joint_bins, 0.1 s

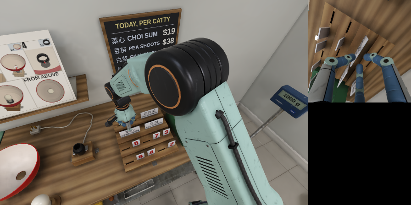R joints -30 33 95 -5 48 22, 447 259 937, -1 -1 -100, 98 19 -2, 24, tips 0 -20 146, 17 10 146, -17 10 147. Torso joints 285. Base. Head -10 48. Camera 50 196 1535, 66 -12 -74, -18 -98 0

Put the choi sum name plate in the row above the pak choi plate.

128 129 128 128 127 128 43 128 128 128 128 128 128 128 128 128 128 128 128 128 128 128
